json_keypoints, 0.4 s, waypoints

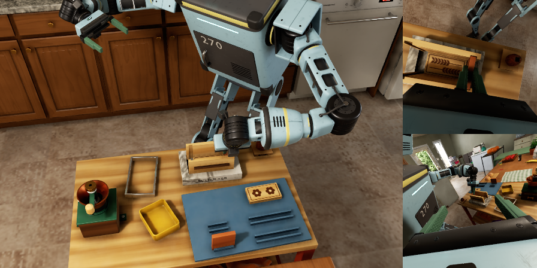R 403 -264 350, 4 98 -20, 99 -7 -13, 110. L 397 215 88, -33 -31 -89, -69 73 0, 11. Base. Camera 1190 671 1081, -57 -41 -71, -58 82 0
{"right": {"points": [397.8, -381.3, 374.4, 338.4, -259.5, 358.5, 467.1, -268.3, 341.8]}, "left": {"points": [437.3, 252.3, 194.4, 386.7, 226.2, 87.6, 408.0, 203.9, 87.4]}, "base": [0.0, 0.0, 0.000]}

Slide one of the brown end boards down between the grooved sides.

{"right": {"points": [398.0, -381.3, 374.2, 338.6, -259.5, 358.4, 467.2, -268.3, 341.6]}, "left": {"points": [437.7, 251.9, 193.4, 382.4, 231.0, 86.6, 412.3, 199.0, 86.4]}, "base": [0.0, 0.1, 0.000]}
